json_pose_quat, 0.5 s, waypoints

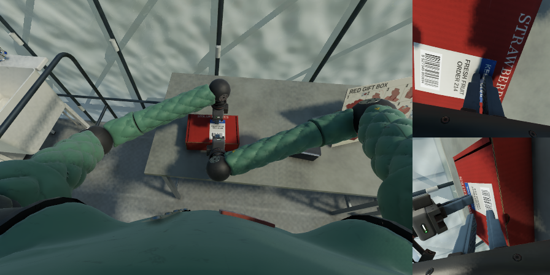R 526 -24 129, 85 1 -53, -53 -1 -85, 17. L 651 -20 96, 0 0 -100, 100 1 0, 6. Base. Head 3 60. Camera 130 3 831, 50 3 -87, 6 -100 0
{"right": {"position": [0.526, -0.024, 0.129], "rotation": [0.345, -0.624, 0.613, -0.340], "gripper": 0.017}, "left": {"position": [0.651, -0.020, 0.096], "rotation": [0.002, 0.703, 0.711, 0.000], "gripper": 0.006}, "base": [0.000, 0.000, 0.000], "head": [0.056, 1.042]}

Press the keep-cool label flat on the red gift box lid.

{"right": {"position": [0.538, -0.114, 0.170], "rotation": [0.286, -0.650, 0.645, -0.282]}, "left": {"position": [0.630, -0.020, 0.103], "rotation": [0.001, 0.702, 0.712, -0.001], "gripper": 0.008}, "head": [0.054, 1.041]}
